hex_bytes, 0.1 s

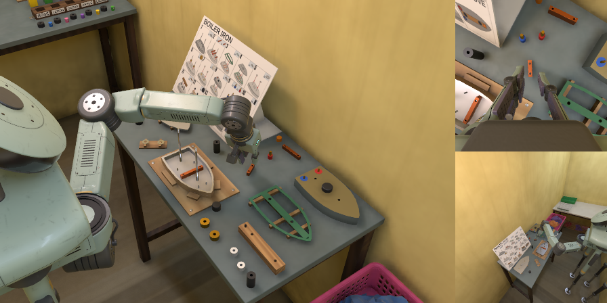R 66 945 1030, 17 92 34, 89 0 -46, 26. Base. Camera 1023, 0 67 75, 100 0 0

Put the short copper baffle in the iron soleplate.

7F97FF83B8128437CFC95800800800
